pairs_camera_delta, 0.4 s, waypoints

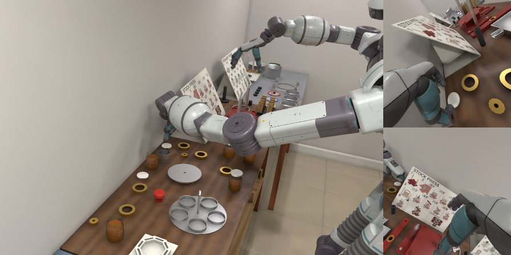R 288 -313 1901, -7 90 44, -94 -20 27, 119, tips 21 -14 152, 30 130 154, 6 130 155. L -110 45 1738, -22 87 45, -16 42 -89, 36, tips 22 -19 141, 23 -97 142, 8 -54 92. Base. Camera 862, 7 -90 -43

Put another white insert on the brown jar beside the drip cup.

R: position x=+1 y=+0 z=-1 rotation rx=-0.1 ry=+0.0 rz=+0.2 thumb thumb_x=+0 thumb_y=+0 thumb_z=+0 index index_x=+0 index_y=+0 index_z=+0 middle middle_x=+0 middle_y=+0 middle_z=+0 | L: position x=-13 y=+21 z=+13 rotation rx=-0.1 ry=-0.3 rz=+0.8 grip=-1 thumb thumb_x=+0 thumb_y=-1 thumb_z=+0 index index_x=+0 index_y=+0 index_z=+0 middle middle_x=+0 middle_y=+0 middle_z=-1 | base forward=+0 left=+0 turn_left=+0.0
